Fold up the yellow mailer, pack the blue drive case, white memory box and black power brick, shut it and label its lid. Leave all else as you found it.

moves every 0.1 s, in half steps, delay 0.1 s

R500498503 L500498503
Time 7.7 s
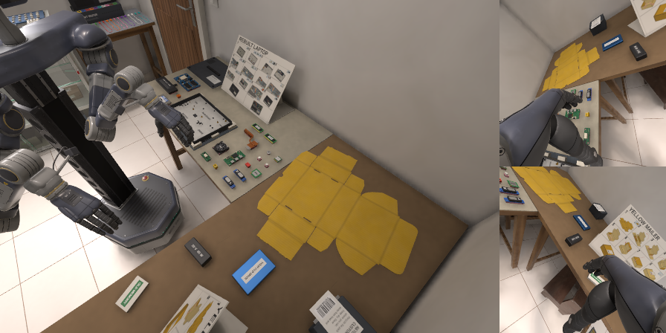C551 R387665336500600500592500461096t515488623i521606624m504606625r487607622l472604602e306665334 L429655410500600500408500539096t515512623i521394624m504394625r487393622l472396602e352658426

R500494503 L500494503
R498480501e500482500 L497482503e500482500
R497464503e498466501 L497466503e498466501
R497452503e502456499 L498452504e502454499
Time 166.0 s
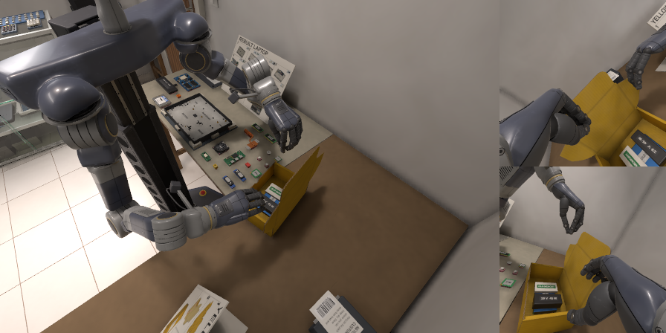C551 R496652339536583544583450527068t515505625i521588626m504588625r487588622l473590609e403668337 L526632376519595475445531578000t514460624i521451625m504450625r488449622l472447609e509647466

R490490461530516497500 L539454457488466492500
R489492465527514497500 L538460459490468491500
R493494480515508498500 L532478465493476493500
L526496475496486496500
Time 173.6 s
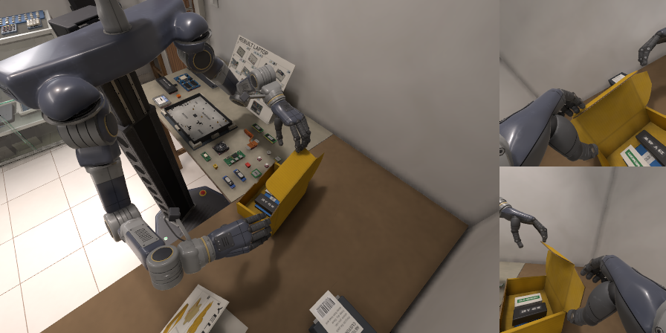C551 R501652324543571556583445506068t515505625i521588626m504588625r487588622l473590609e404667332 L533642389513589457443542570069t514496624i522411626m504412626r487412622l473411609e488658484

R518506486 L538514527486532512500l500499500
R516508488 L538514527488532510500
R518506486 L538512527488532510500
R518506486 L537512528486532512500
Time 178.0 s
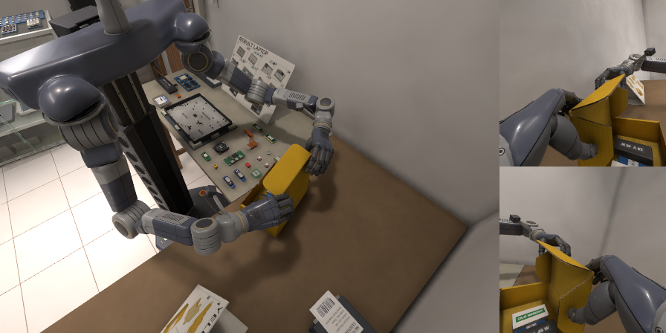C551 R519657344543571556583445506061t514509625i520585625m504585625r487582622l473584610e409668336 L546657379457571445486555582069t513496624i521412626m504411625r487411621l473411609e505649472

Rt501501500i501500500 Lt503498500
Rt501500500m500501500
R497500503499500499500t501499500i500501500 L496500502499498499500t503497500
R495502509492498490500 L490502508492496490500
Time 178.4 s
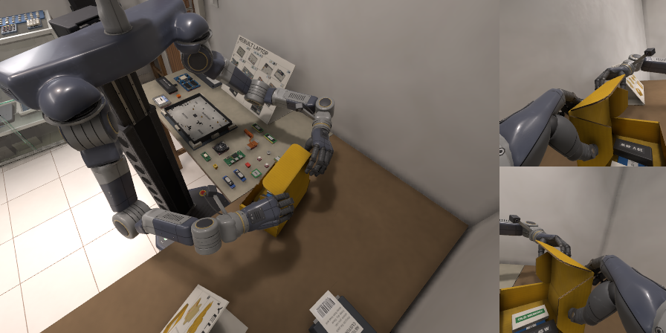C551 R519658344543571556583445506062t514508625i521586625m504584625r487581622l473583610e409668336 L546658379457571445485555582069t514496624i521412626m504412625r487411621l473410609e505649472

R492506515488494481500t501499500 L482504516486494482500
R492506517483492477500 L480506522482492478500
R492508517482494475500 L480506522481494477500t502497501
R487510518483496477500t500501500i501500500 L478508518483496477500
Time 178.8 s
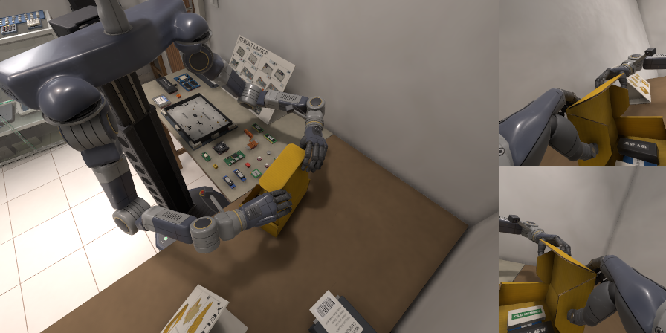C551 R518659346550570551574435515065t515505625i520587625m504585625r487581622l473583610e408669339 L543659382469570435490565575068t515494624i521412626m504412625r487411621l473410609e498655475

R479512516483498477500 L477512517483498477500
R477514517483498474500 L475514515483500477500t501499500
R477514517483500474500 L475514515483500477500
R477516517483500477500 L477516514483500477500i500502500e462518497
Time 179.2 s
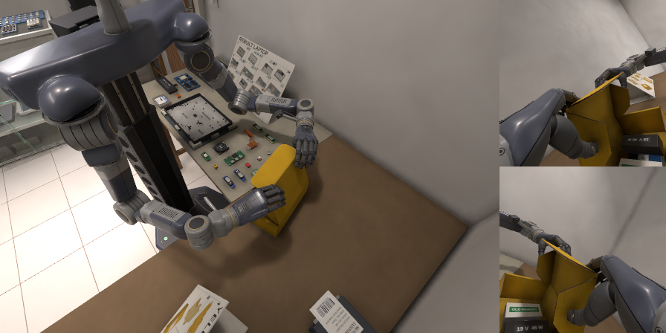C551 R514661349562565543561425525066t515505624i521587625m504585625r487581622l473583610e403672349 L539661385483565426502575566067t516493625i521411626m504412625r487411621l473410609e487662475

R477518517483500477500 L477518514483502477500t501500500
R479520516483500474500 L478518512483502477500i500502499
R481520515483498474500 L481520512485500478500
R482522514483498477500 L481522512485500478500
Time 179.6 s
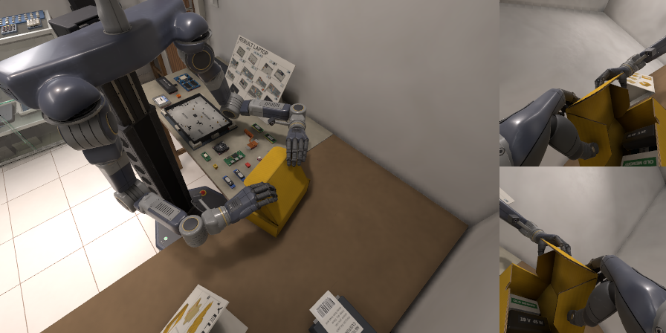C551 R510665352574558535547419534066t515505624i521587625m504585625r487581622l473583610e399673360 L535665388494558419516581556068t516494624i521412625m504412625r487411621l473410609e478667473

R484522512485500478500 L482520511485500478500t500499500
R488514508491500486500 L489512506491500486500i501502501
Lt500499500
hold
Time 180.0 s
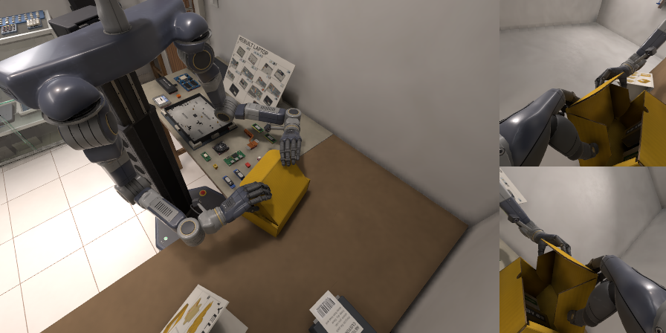C551 R508668354580551530537417542066t515505624i521587625m504585625r487581622l473583610e397673367 L532668390501551414526583549068t516495624i521412625m504412625r487411621l473410609e471669471

Lt500499500
R497500500499500499500 L499500501
R493500493 L509498517
R488498484 L520496535
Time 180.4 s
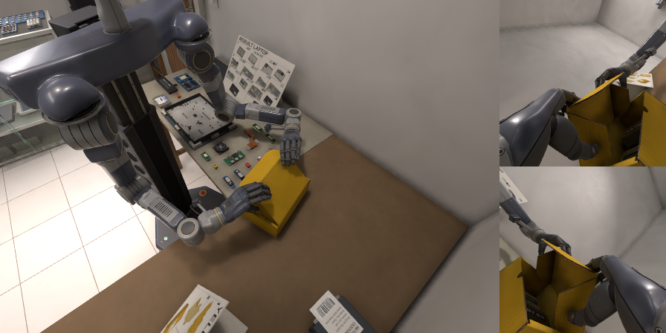C551 R508668354581551530537417542066t515505624i521588625m504585625r487581622l473583610e397673368 L533668390500551414526583550068t516495624i521412625m504412625r487411621l473410609e472669471

R485498481 L526494543
R485498481t500501500 L525492544i500501500
R485498481t500499500i500501500m500503500r500507500l500504500 L521482551t499500500
R485498481 L518470560i500499500e518486528
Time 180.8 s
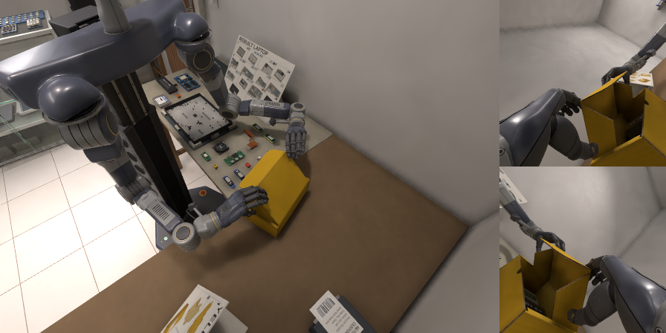C551 R505668349581551530537417542066t515506624i521588625m504586625r487583622l473585610e397673367 L539666401501551414526583549067t515494624i521413626m504412625r487411621l473410609e476667474

R490498488 L513456566e514484532
Ri500499500l500501500 L503450565
Rr500501500l500502500 L480466539506488505500
Ri500498500l500502499 L459488509513476512500
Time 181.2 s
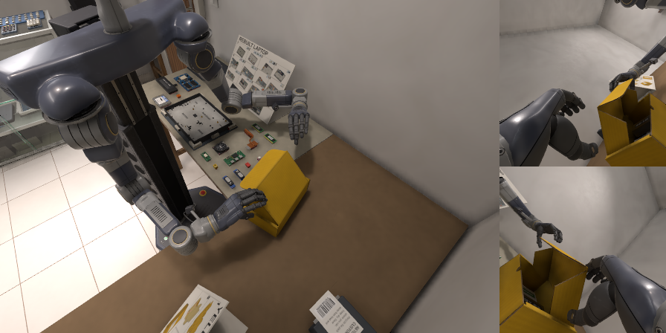C551 R504668348581551530537417542068t515505625i521589625m504588625r487588622l473589609e398673367 L540658414503553415523582552067t515494624i521412626m504412625r487411621l473410609e474666479

Rl500502499 L450496492515472514500
L449496491516470512500
L450496492516470512500
Ri501498500 L451496491515470514500
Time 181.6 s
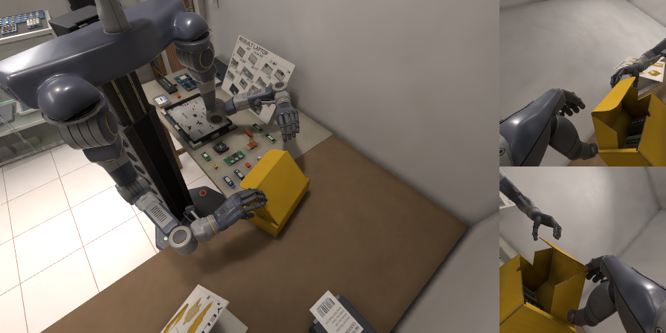C551 R504668347581551530537417542068t515505625i521589625m504588625r487589622l473587610e398673367 L530657413516564424501576564067t515494624i522412626m504412625r487411621l473410609e455673465

L453496492515472514500
L452496494515472514500
Ri500497501 L452498494516470512500e440482396
L454498491516470512500e438472405
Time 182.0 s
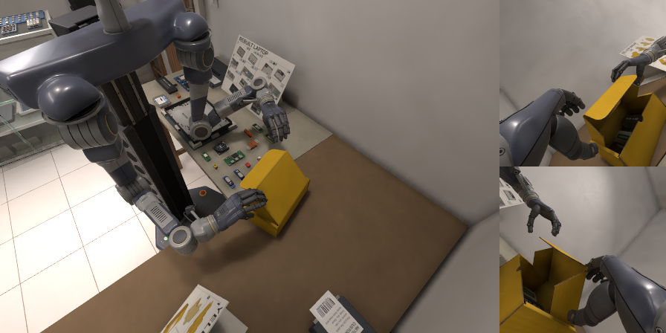C551 R504668347581551530537417542068t515505625i521589625m504588625r487589622l473587610e398673367 L521657412524572435481569570067t515494624i522412626m504412625r487411621l473410609e444672446

L456500486516472515500e437462415
L462504482515474514500
Ri501497500 L468512470509482508500
L471520457
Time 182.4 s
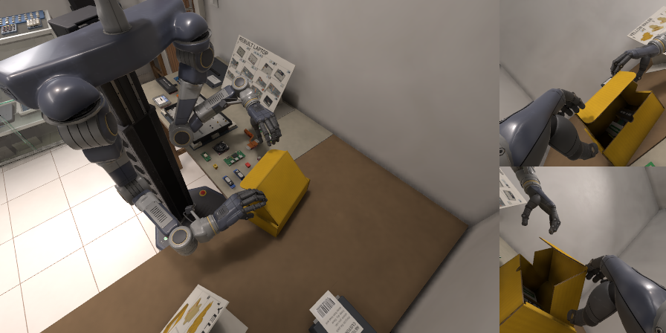C551 R503668347581551530537417542068t515505625i521589626m504588625r487589622l473587610e398673367 L512659407529581450459558570067t515494624i522412626m504412625r487411621l473410609e426661423

L477524449503500500500e442452469
L484528447e451456477
Ri500497499 L483530457e457462485
L480534471e463466490
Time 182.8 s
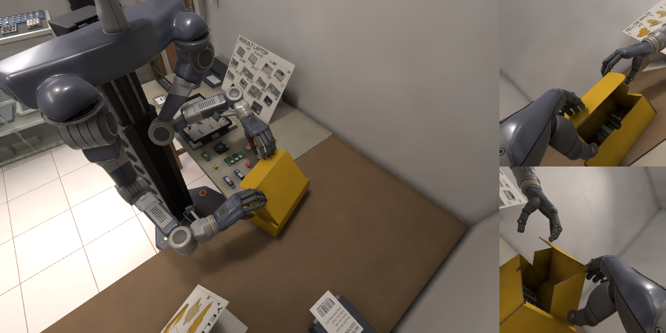C551 R503668347581551530537417542068t515505625i521588626m504588625r487589622l473587610e398673367 L508664397529582451459557571067t515494624i522412626m504412625r487411621l473410609e416653418

R493504505501498501500 L487536485e478480494
R489508506503498503500 L497538494e494494497
R485516511503500506500 L500542500
R481522515505500507500 L499546501
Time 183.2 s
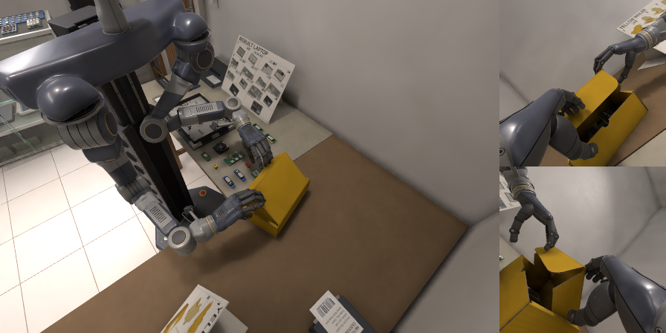C551 R502669348580552531538417541067t515505625i521587625m504588625r487589622l473587610e397673368 L506672394529582451459557571067t515494624i522412626m504412625r487411621l473410609e411648417

R479524516505500507500i500500501 L496548504
R481526515505500507500 L493542507
R484524512505500507500 L493534507e500496494
R486522512505500507500 L492528506r500499501
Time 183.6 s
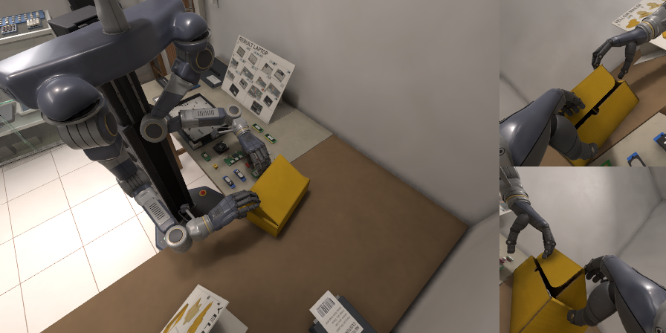C551 R498675351577555533542418538068t515505625i521588625m504588625r487589622l473587610e396672374 L505682395529582451459557571067t515494624i522412626m504412625r488412621l473410609e410648418

R489520509503500506500i501499500 L492526506
R490518508502498504500 L492520509
R492516506502498504500 L490502520
R495516506502500504500 L486484533r499499500
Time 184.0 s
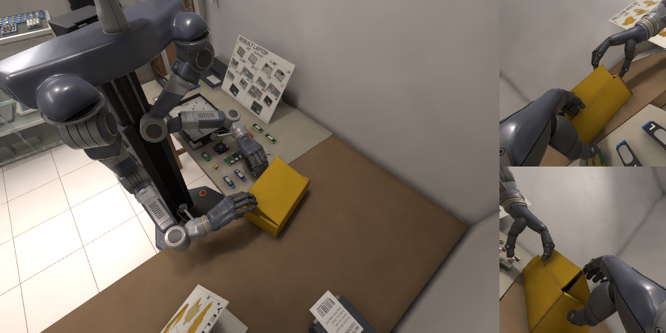C551 R495679353575557535545418536068t515505625i521589625m504588625r487589622l473587610e396672377 L503687397529582451459557571067t515494624i522412626m504412625r488411622l473410609e410647417

R493520507503500506500 L483476539
R490526508505500507500 L483478536r500500499
R490530508505500507500i501497500 L491486522
R493530507502500507500
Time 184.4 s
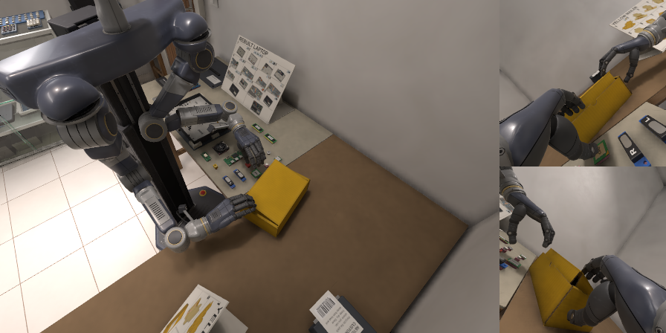C551 R494685354572559537549419533068t515505625i521590625m504588625r487589622l473587610e395671379 L500682404529582451459557571067t515494624i522412626m504412625r487411622l473410609e409647418

R496530504502500507500i501496500
R496528504503500506500 L499500501
R497518503
R499508501
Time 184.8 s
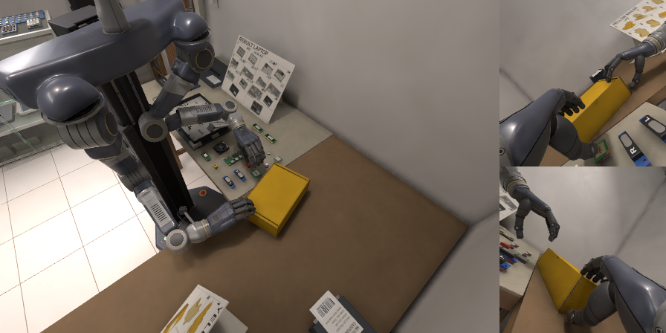C551 R493691355570561538552420531068t515505625i522588625m504589625r487589622l473587610e395671380 L500682404529582451459557571067t515494624i522412626m504412625r488411621l473410609e410647418

Ri499497501
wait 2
Rm500498500
Ri500496500
Rr501499500
hold
Rm500497500r501498499
Ri500496500 L501500501
Rr500498500
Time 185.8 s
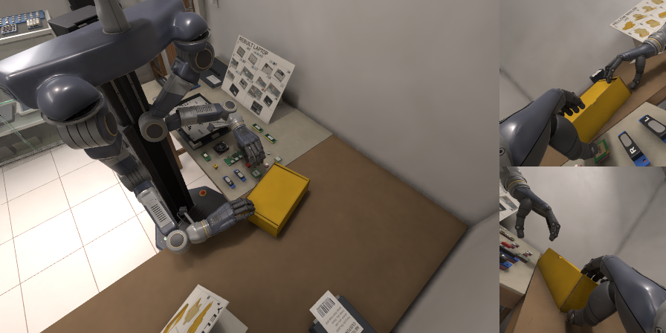C551 R493691355570560538552420531069t515505625i521589626m504589625r488589621l473587610e395671380 L500682404529582451459557571067t515494624i522412626m504412625r488411621l473410609e410647418

L500500503
Rm500497500r499499500
Rr499499500
hold
R496492496 L500484500t500495500i499504500m500505500r500505500l500504500e502498491
R491472486m501497500 L500456500l500504500e501496493
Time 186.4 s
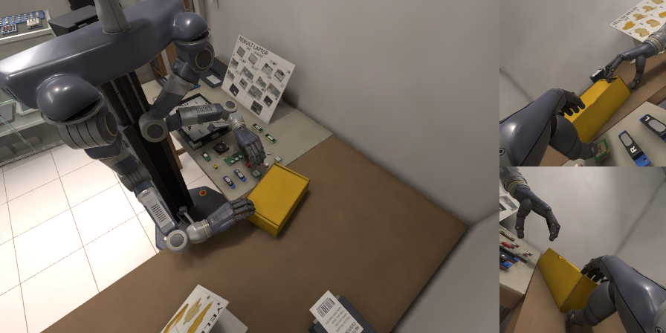C551 R493691355570560538552420531068t515505625i521588625m504589625r487589621l473587610e395671379 L500682405529582451459557571067t515494624i522412626m504412625r488411621l473410609e410648418

R493456472500506500500t500508500i499500500m501500500l499495500 L507442498501502501500t500495500i500504500m500505500r500505500l499502500e506510505
R502450459500514500500t500511500i500503500m500502500l499492500 L517446496504508501500t500495500i500504500m500505500r500505500l499498499e522534523
R512452446501524499500t500511500l499493499 L528460496510514501500t500496500i500504500m500505500r500505500l499497498
R521456435501532496500t500511500 L534472496516522504500t500496500i500505500m500505500r500505500l499495498
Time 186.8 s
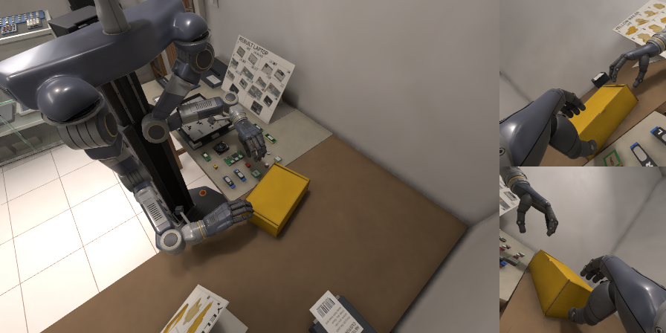C551 R492683348571561534554421528061t515511625i521587626m504588625r487588621l473582611e396671379 L502672404527583452460556573056t515489624i521417626m504418625r488417621l473417611e412651420

R527462429501536496500t500510500l499494499 L537482496520528505500t500496500i500505500m500505500r500505500l499492498
R531466431501536496500t500499500i500499500m500499500r500499500l500506500 L539486493520528505500t500496500i500505500m500505500r500505500
R533472438500534497500t500499500i500498500m500497500r500497500l500498500 L539486493520526505500t500496500i500505500m500505500r500505500
R533484446500530497500t500503500i500490500m500489500r500489500l500497500 L536488493519524503500t500496500i500505500m500505500r500505500
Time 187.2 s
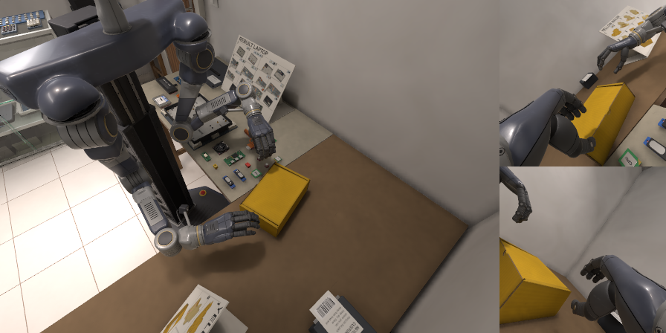C551 R499674330580559513558419511053t515520625i521588626m504588625r487587621l472580610e397672376 L511667402514591461476541588044t515483624i521423626m504425625r488424621l472411609e440672447

R536490452500528497500t500503500i500489500m500488500r500488500l500491499 L532490494517522502500t500496500i500506500m500505500r500505500e626506632
R543496450500530497500t500503500i500489500m500488500r500488500l500496500 L534492493516522504500t500496500i500506500m500505500r500504500
R552500450498532496500t500503500i500488500m500489500l500497500 L538492494519524503500t500496500i500506500m500505500r500504500
R558502445498534496500t501508498i500497499m500499499l500502500 L542486490520528505500t500496500i500506500m500505500r500504500
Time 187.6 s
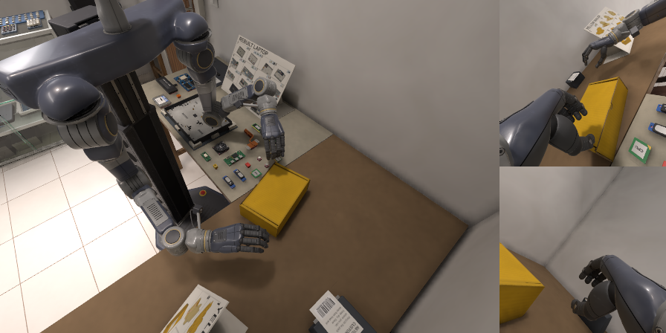C551 R507672320582558498558418499039t515522625i521577626m504576625r487575621l472572609e397673372 L517666401506596472490529595034t515479624i521430626m504430625r488430621l472410609e462671469

R563502441500536494500t500502500i500497500m500497500r500497500l500499500 L545486487520528505500t500496500i500506500m500505500r500504500
R554502447498532496500t500503499i500497499r500497500 L541486488519524503500t500496500i500506500m500505500r500504500
R539504460499524499500t500509498i500492499m500495500 L528488493514518502500t500496500i500506500m500505500r500504500
R530500470500520497500t500499500i500499500m500499500 L518492495510514501500t500496500i500506500m500505500r500504500
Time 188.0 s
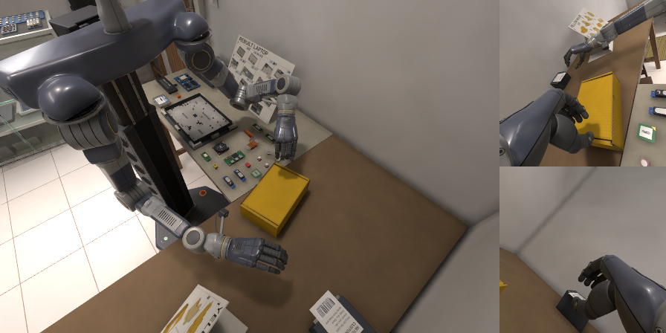C551 R521673306580555477553416486029t515527624i521571625m504571625r487570621l472572609e399673360 L527664399498599487509513599023t515475624i521437626m504437625r488434621l472410609e491658479

R526498472500518497500t500505499i500498500m500498499 L517494496508514500500t500496500i500506500m500505500r500504500
R526500475499516499500t500493501i500502501m500499500 L520492496510512501500t500496500i500506500m500505500r500504500
R526502475499516499500t500495501 L520492493510512501500t500496500i500507500m500505500r500504500
R526504475499514499500 L520494493510514501500t500496500m500505500r500504500
